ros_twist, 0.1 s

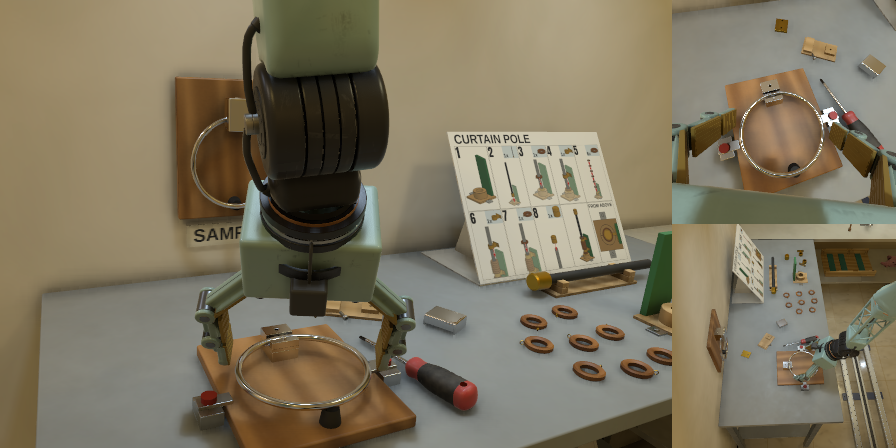R 574 -622 50, 46 -20 -87, -40 -92 0, 169. Camera 44 -387 383, 86 -43 -28, -43 -90 6

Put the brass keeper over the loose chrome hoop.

twist: {linear: {x: 0.031, y: -0.013, z: 0.100}, angular: {x: 0.00, y: 0.00, z: 0.00}}
gripper: {position: 0.169}
